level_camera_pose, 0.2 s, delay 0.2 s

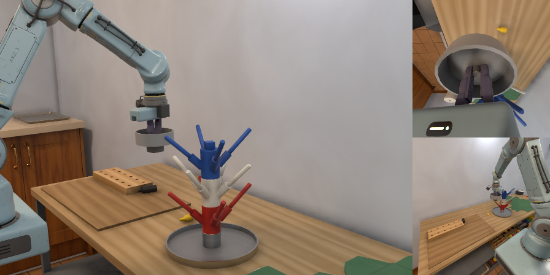R -148 239 1235, -1 100 0, 67 1 74, 13. Base. Camera 521, 0 20 98, 100 3 0
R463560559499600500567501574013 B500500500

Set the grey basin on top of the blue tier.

R479541546499600500578501562008
